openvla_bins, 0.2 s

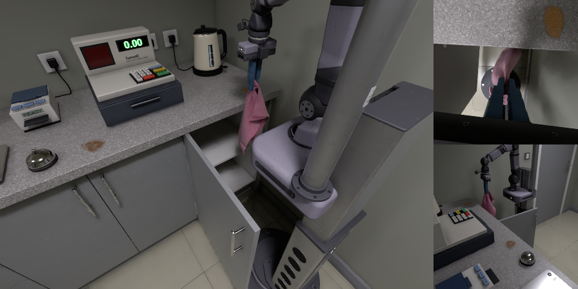R 139 -225 804, 1 72 70, 88 -33 33, 8. Camera 1396, -4 -75 -66

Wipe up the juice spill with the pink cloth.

130 95 111 130 132 133 12
